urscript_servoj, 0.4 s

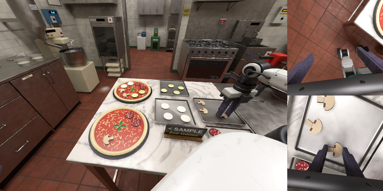R joints 96 124 -93 106 -92 93 11, 171 -621 30, 0 0 -100, -49 -87 0, 44. L joints 136 49 -111 114 123 -93 60, 369 213 211, 0 0 -100, 0 -100 0, 128. Torso joints 367. Base. Head -37 38. Camera 139 -53 449, 63 -48 -61, -61 -80 0
servoj([1.6759, 2.1684, -1.6169, 1.8474, -1.6126, 1.6262, 0.1965]) # right
rq_move(168) # right
servoj([2.3787, 0.8588, -1.9327, 1.9865, 2.1435, -1.6249, 1.0467]) # left
rq_move(0) # left
set_torso([0.367])
set_base([0.000, 0.000, 0.0000])
set_head([-0.6511, 0.6597])

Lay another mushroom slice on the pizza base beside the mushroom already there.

servoj([1.5079, 2.1188, -1.3195, 1.9595, -1.4652, 1.7390, 0.2675]) # right
rq_move(169) # right
servoj([2.3805, 0.8576, -1.9313, 1.9826, 2.1462, -1.6283, 1.0449]) # left
set_torso([0.365])
